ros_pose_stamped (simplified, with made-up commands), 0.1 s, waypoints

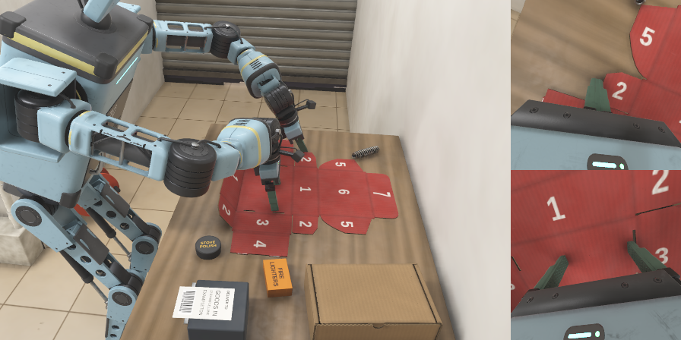R 549 -46 16, 18 0 -98, -2 -100 0, 109. L 632 196 18, 43 9 -90, 15 -99 -3, 0. Base. Camera 560 -1042 799, -6 82 -58, 100 7 1
right_pose: {position: {x: 0.5490, y: -0.0456, z: 0.0161}, orientation: {x: 0.996, y: -0.009, z: 0.091, w: 0.001}}
right_gripper: {position: 0.1093}
left_pose: {position: {x: 0.6322, y: 0.1965, z: 0.0179}, orientation: {x: -0.972, y: -0.069, z: -0.223, w: 0.031}}
left_gripper: {position: 0.0000}
base: {forward: 0.0000, left: 0.0000, turn_left: 0.000}

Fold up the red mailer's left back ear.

right_pose: {position: {x: 0.5473, y: -0.0470, z: -0.0058}, orientation: {x: 0.996, y: -0.004, z: 0.090, w: -0.001}}
right_gripper: {position: 0.1100}
left_pose: {position: {x: 0.6323, y: 0.1930, z: 0.0188}, orientation: {x: -0.972, y: -0.094, z: -0.208, w: -0.059}}
left_gripper: {position: 0.0002}
base: {forward: -0.0007, left: -0.0001, turn_left: 0.000}
